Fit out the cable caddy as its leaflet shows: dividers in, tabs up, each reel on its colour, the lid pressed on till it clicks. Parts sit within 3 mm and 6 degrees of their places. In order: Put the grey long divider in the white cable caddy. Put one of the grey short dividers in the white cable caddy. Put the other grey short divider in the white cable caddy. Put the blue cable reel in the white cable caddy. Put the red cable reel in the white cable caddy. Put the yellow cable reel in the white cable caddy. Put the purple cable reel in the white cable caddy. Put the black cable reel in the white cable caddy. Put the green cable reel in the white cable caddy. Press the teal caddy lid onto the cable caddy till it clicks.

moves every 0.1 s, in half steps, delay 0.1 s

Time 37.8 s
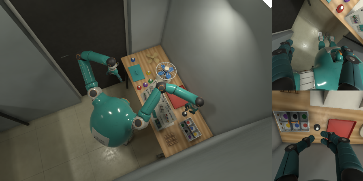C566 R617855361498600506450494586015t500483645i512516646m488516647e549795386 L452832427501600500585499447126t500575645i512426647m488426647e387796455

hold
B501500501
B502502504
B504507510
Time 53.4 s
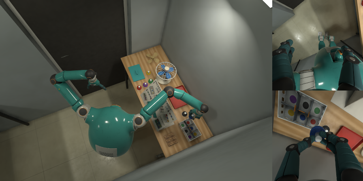C566 R632875351497600503421496561009t500486645i512512646m488514646e565802380 L415831400501600500599499486126t500575645i512426647m488426647e344796399

R532556429
R530554431498502498500t500513494i500491497m500487495
R524542446t500515493i500490496m500486494
R517528463t500516493m500485494
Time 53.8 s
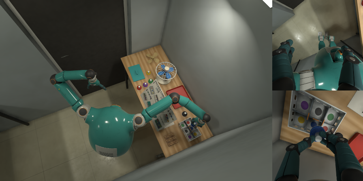C566 R639887335497600502422497562009t500486645i512512646m488514646e575808369 L415831400501600500599499486126t500575645i512426647m488426647e344796399

R508514483t500513494i500492497m500487495
R501504496t500510496i500494498m500489496
hold
hold
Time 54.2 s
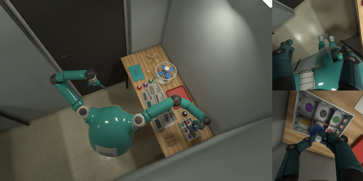C566 R640890332498600502422497562009t500486645i512512646m488514646e578810366 L415831400501600500599499486126t500575645i512426647m488426647e344796399

Ri500494498
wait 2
R498516500
R496532501
R496534501
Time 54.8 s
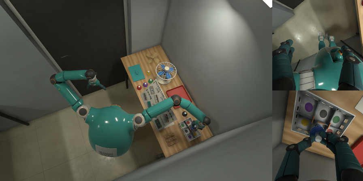C566 R640892332498600502422497562009t500486645i512512646m488514646e579811366 L415831400501600500599499486126t500575645i512426647m488426647e344796399

R498530500
R500530500
R500532500
R500530500
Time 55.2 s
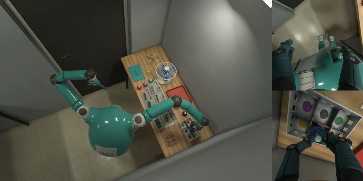C566 R640899332498600502422497562009t500486645i512512646m488514646e580813365 L415831400501600500599499486126t500575645i512426647m488426647e344796399

R500530500
R500528500
R500526500
R500514500
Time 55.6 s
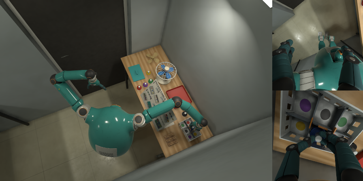C566 R640906332498600502422497562009t500486645i512512646m488514646e581816364 L415831400501600500599499486126t500575645i512426647m488426647e344796399

hold
hold
R500500500
hold
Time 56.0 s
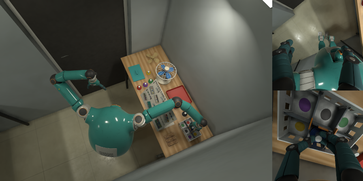C566 R639907332498600502422497562009t500486645i512512646m488514646e581817364 L415831400501600500599499486126t500575645i512426647m488426647e344796399

Rt500510496i500495498m500490496
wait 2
Rt500505498i500497499m500495498
Rt500500499i500499500m500499500
Rt500498500i500501500m500501500
Rt500498500i500503500m500503500
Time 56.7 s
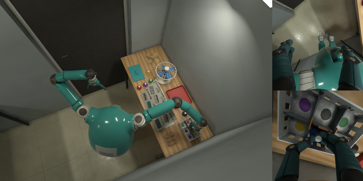C566 R640907332498600502422497562011t500485645i512512646m488514647e581817364 L415831400501600500599499486126t500575645i512426647m488426647e344796399

Rt500497500i500505500m500504500
Ri500504500
hold
Ri500503500
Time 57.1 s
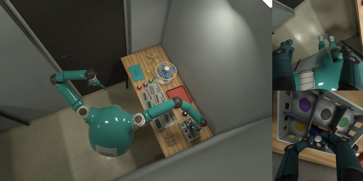C566 R640907332498600502422497562018t500482645i512516647m488517647e581817364 L415831400501600500599499486126t500575645i512426647m488426647e344796399

R500486500m500501500
R500460500t500499500
R494440513
R481430537500500502500
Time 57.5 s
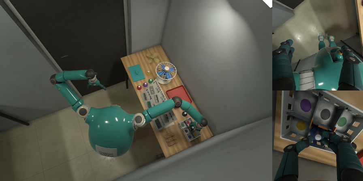C566 R640903332498600502422497562020t500481645i512518647m488519647e581815365 L415831400501600500599499486126t500575645i512426647m488426647e344796399

R471434563498500502500
R461450580
R455464591498500502500
R451472594497500505500
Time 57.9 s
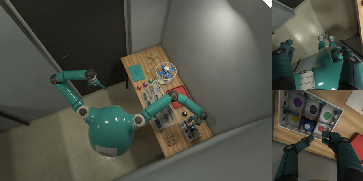C566 R634889345497600501422497562021t500480645i512519647m488519647e571808376 L415831400501600500599499486126t500575645i512426647m488426647e345796399

R451474596e437480554
R451474596498500502500
R449474596498500502500
R449474594
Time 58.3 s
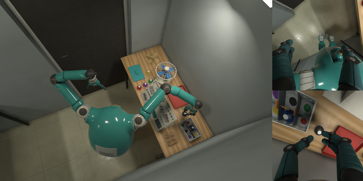C566 R623883366496600499422497562021t500480645i512519647m488519647e557804389 L415831400501600500599499486126t500575645i512426647m488426647e345796399

R447474593499498504500
R447472593499498504500
R446472591498500502500
R442470589498500502500
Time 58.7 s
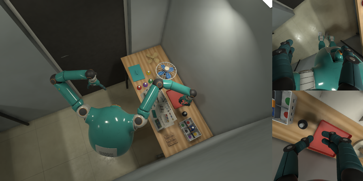C566 R611877386494600498421497562021t500480645i512519647m488519647e542803397 L415831400501600500599499486126t500575645i512426647m488426647e345796399

R438470588496500503500
R438470586
R435472584499498504500e447490510
R433472582
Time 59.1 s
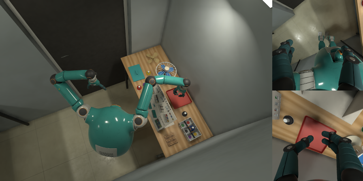C566 R598870406493600495421498562021t500480645i512519647m488519647e528803403 L415831400501600500599499486126t500575645i512426647m488426647e345796399

R431474581498500502500
R427476579498500502500
R424480578498500502500
R422484576498500502500
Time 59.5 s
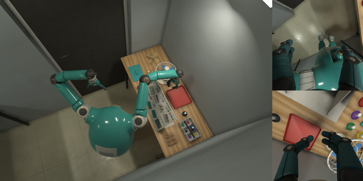C566 R583864424492599494421497561021t500480645i512519647m488519647e517802404 L415831400501600500599499486126t500575645i512426647m488426647e345796399

R420488574497500505500
R418490573
R415498567498498502500e464508503
R410504562498498502500e462508502
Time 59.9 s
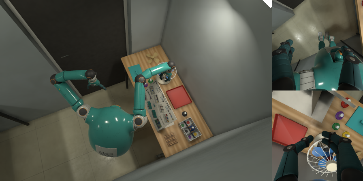C566 R566861440490599492421497562021t500480645i512519647m488519647e508805406 L415831400501600500599499486126t500575645i512426647m488426647e345796399

R407514554498500502500e456514500
R405524542498500502500
R403538528
R407554512498500502500
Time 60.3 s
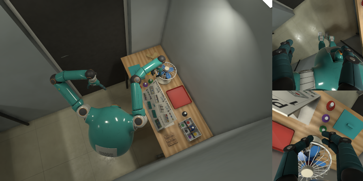C566 R545864452489599490421497561021t500480645i512519647m488519647e498808406 L415831400501600500599499486126t500575645i512426647m488426647e345796399

R411562497499500504500
R419568483498500502500
R425574472498500502500e433522481
R432576465498500502500e439524481
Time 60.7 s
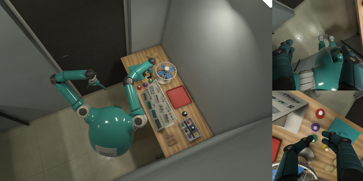C566 R525877452487599489421497561021t500480645i512519647m488519647e482814404 L415831400501600500599499486126t500575645i512426647m488426647e344796399

R444568466498498502500
R461554471
R479534481498500500500
R491514491
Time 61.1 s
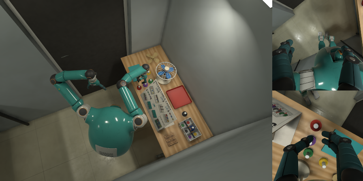C566 R513892445486598488420497560021t500480645i512519647m488519647e470820400 L415831400501600500599499486126t500575645i512426647m488426647e345796399

hold
hold
hold
hold
R501518490t500498501i500502500m500502500
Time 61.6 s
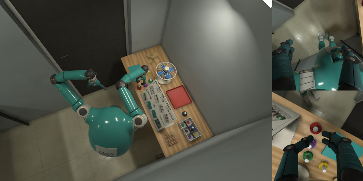C566 R512894444486598487421497561021t500480645i512519647m488519647e469821400 L415831400501600500599499486126t500575645i512426647m488426647e345796399

R499538480
R497550478t500498500
R495552482
R496544488
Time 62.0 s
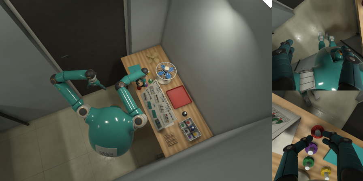C566 R512902440486598487421497561025t500478646i512521647m488521647e467824399 L415831400501600500599499486126t500575645i512426647m488426647e345796399

R497530492
R497516496
hold
hold
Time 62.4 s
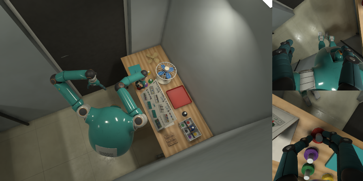C566 R511908439486598487421497561025t500478645i512521647m488521647e466827399 L415831400501600500599499486126t500575645i512426647m488426647e345796399

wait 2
Rt500504500i500495500m500494500
hold
Rt500504500i500495500m500494500
Rt500504500i500495500m500494500
Rt500504500i500495500
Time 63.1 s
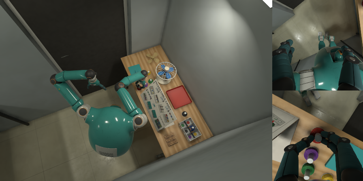C566 R511908439486598487421497561016t500482645i512516647m488515647e466827399 L415831400501600500599499486126t500575645i512426647m488426647e345796399

Rt500504500
Rt500503499i500497499m500496498
Rt500510496i500493497m500491496
Rt500515493i500489495m500487494
Rt500514494i500490496m500489496
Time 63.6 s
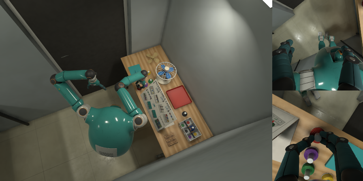C566 R511908439486598487421497561011t500484645i512513647m488512647e466827399 L415831400501600500599499486126t500575645i512426647m488426647e345796399

R502486502t500514494i500490496m500488496
R505462505t500515494i500489496m500487495
R510434513500494500500e510462501
R517414518500486500500
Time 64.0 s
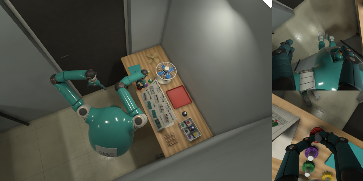C566 R511904440486598487421497561009t500485645i512512646m488512647e466826399 L415831400501600500599499486126t500575645i512426647m488426647e345796399

R529404522500478500500
R542404526500474500500t500513494i500490496m500488495
R552412527500474500500m500489495
R561416528500472500500t500513495
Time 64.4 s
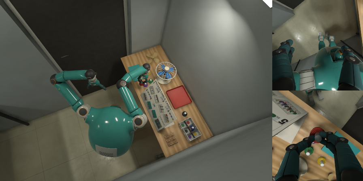C566 R518884444488598485412497548009t500485645i512512646m488512647e472816400 L415831400501600500599499486126t500575645i512426647m488426647e345797399

R569420526502472500500m500489496e571460518
R574426524502472500500
R580430519500472500500
R585438514500474500500
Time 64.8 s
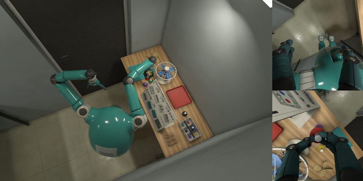C566 R532866450492598484404497529009t500485645i512512646m488512647e487808404 L415831400501600500599499486126t500575645i512426647m488426647e345797399

R590444505502474500500t500512495i500491497
R594452494502472500500m500490496
R596464480502472500500t500511495i500492497
R596478464502474500500e553480492
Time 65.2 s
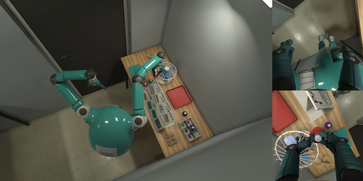C566 R552854451495598483400497508010t500485645i512512646m488512647e505804406 L415831400501600500599499486126t500575645i512426647m488426647e345797399

R592490450500474500500e541478490
R586502439500472500500
R579514432502472500500
R574524427502472500500
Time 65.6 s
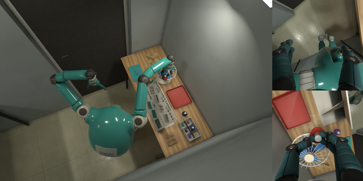C566 R573851440498598483401496487010t500485645i512512646m488512647e516800404 L415831400501600500599499486126t500575645i512426647m488426647e344796399

R570526423500472498500t500513494i500490496m500489495
R567532422500474498500
R563536420500474498500e520482487
R559538419500472500500m500488495e528482486
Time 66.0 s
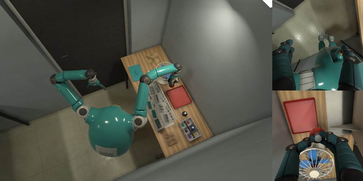C566 R588857423502599483406496467009t500485645i512512646m488512647e519798402 L415831400501600500599499486126t500575645i512426647m488426647e344796399

R555540417500472500500e529488488
R555542417502472498500t500514494i500489495e534486485
R552540416502472498500
R550538414500474500500
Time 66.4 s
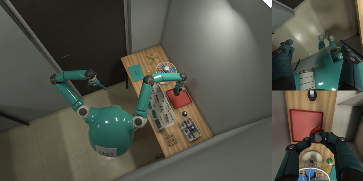C566 R601866405505599485415497448009t500485645i512512646m488512647e526794398 L415831400501600500599499486126t500575645i512426647m488426647e344796399

R550538414500474500500t500515494m500487495
R552538412500472500500
R550536410500472500500
R550534410500474498500
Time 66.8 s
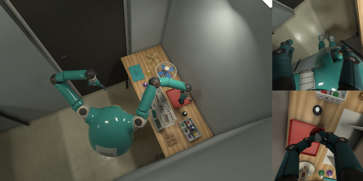C566 R612875386508599487427497432009t500485645i512512646m488512647e537791393 L415831400501600500599499486126t500575645i512426647m488426647e344796399

R550532410500474498500
R550532410500472500500
R549534408500472500500
R548534410500474500500t500514494i500490496m500488495
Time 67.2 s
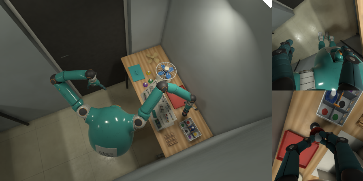C566 R623883366510599489443497418009t500485645i512512646m488512647e552789382 L415831400501600500599499486126t500575645i512426647m488426647e344796399

R541530421500478500500
R532522441500482498500
R519514465500488498500
R506506485
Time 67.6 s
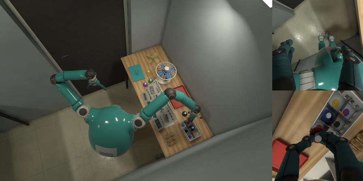C566 R632889349511599491458497409009t500485645i512512646m488512647e564790370 L415831399501600500599499486126t500575645i512426647m488426647e344796399

hold
hold
hold
hold
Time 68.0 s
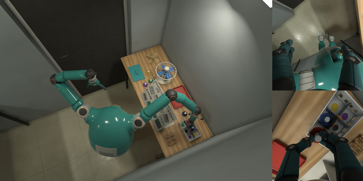C566 R632890347512599491460497409009t500485645i512512646m488512647e565790368 L415831400501600500599499486126t500575645i512426647m488426647e344796399

R500514500
R500530500
R500534500
R500530500
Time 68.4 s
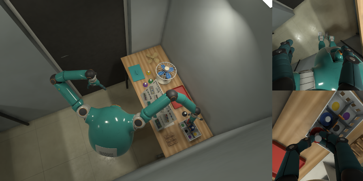C566 R632894347512599491460497409009t500485645i512512646m488512647e567792368 L415831400501600500599499486126t500575645i512426647m488426647e344796399

R498530500
R498530500
R500530500
R502528500
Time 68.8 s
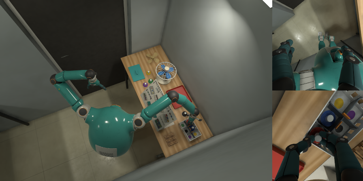C566 R632901347512599491460497409009t500485645i512512646m488512647e569795368 L415831400501600500599499486126t500575645i512426647m488426647e344796399

R500528500
R500526500
R500516500
hold
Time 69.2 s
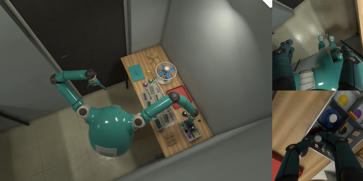C566 R632907347512599491460497409009t500485645i512512646m488512647e572798367 L415831400501600500599499486126t500575645i512426647m488426647e344796399

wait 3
Rt500507497i500495498m500494498
Rt500499500i500499500m500499500
Rt500498500i500501500m500502500
Rt500498500i500503500m500503500
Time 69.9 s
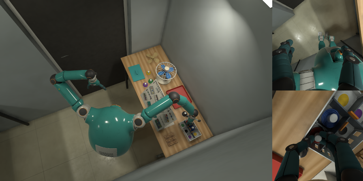C566 R632907347512599491460497409011t500484645i512512646m488512647e572799367 L415831400501600500599499486126t500575645i512426647m488426647e344796399

Rt500497500i500504500m500504500
Ri500504500
Ri500504500
Ri500504500
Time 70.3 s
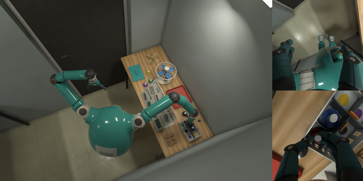C566 R632907347512599491460497409017t500481645i512515646m488516647e572799367 L415831400501600500599499486126t500575645i512426647m488426647e344796399

R500488500
R500464500
R495436505500496500500t500501500m500502500
R487414510500492500500t500501500
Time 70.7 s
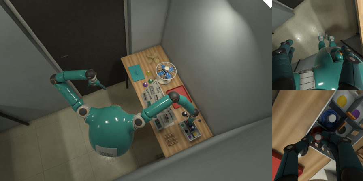C566 R632903347512599491460497409020t500480645i512518646m488516647e570797367 L415831400501600500599499486126t500575645i512426647m488426647e345796399

R474406518500488500500t500500501
R458414530500484500500t500499500
R444424543498482500500
R437432552498482500500e412466547
